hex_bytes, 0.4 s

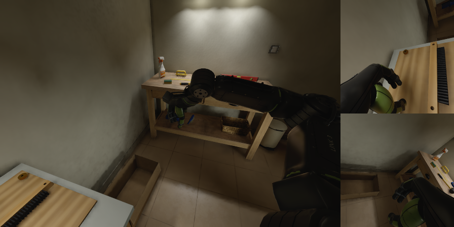R 26 324 438, 0 100 -1, -50 1 87, 30, tips 15 24 124, 24 69 125, 6 69 125, -10 40 66, -21 39 59. L -650 445 104, 1 100 0, 35 0 -94, 30, tips 15 -25 124, 23 -70 125, 6 -71 124, -10 -40 65, -22 -39 59. Base. Camera 586, 0 54 84, 100 0 0

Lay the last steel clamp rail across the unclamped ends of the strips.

8047FB7FD800800800AFD8008008008008008008008008008008008008008008004589CEA00804810262AB27EE89D8228137C88188067DD8198008048197FA806819800800800
